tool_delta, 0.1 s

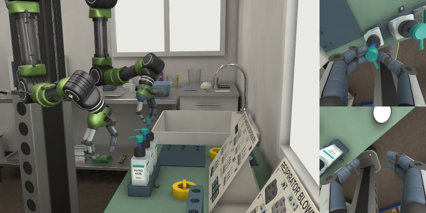R -196 369 1068, 0 100 0, -68 0 -73, 56, tips 0 -37 145, 12 36 146, -12 36 147. L -61 350 1430, 5 100 6, -59 8 -80, 19, tips 0 17 144, 12 -19 146, -12 -18 146. Base. Camera 592, 0 20 98, 100 2 0

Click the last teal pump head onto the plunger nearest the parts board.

R500500500500500500501t500500499i500500500m500500500 L505500506502500501485t500469484i500529486m500529486 B500500500
